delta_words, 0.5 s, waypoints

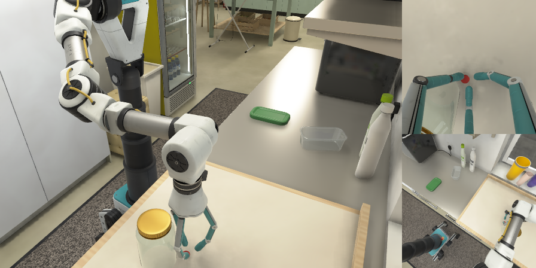R -31 653 499, 0 100 0, 60 0 -80, 24, tips 0 -19 200, 16 9 199, -16 9 199. Base. Camera 698, 0 54 84, 100 1 0

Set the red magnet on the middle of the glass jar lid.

R left 10 down 16 tipaway 0 open 6t500498500i503502500m497502500 B500500500
